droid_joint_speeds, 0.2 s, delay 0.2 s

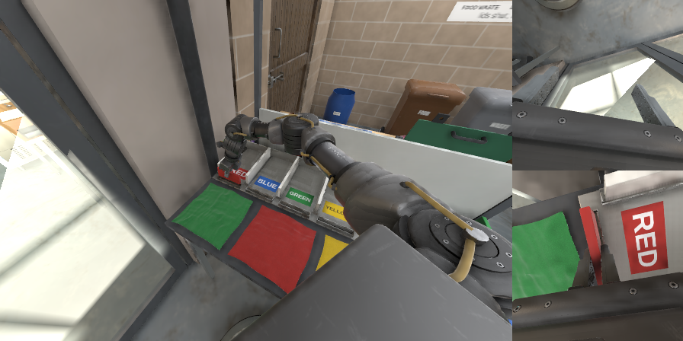R joints 83 24 -98 56 -61 -1 -86, 707 -242 59, 26 15 -95, 49 -87 0, 11. L joints -9 129 18 129 -67 33 146, 355 436 335, 0 0 -100, 0 100 0, 110. Torso joints 797. Base. Head -32 43. Camera 121 -43 643, 62 -38 -68, -52 -85 0

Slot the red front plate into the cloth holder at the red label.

[-0.04, -0.04, -0.03, -0.08, 0.05, 0.03, -0.08, 1.00, 0.00, 0.00, 0.00, 0.00, 0.00, 0.00, 0.00, 0.00, 0.000, 0.000, 0.000, 0.00, 0.00, 0.00]
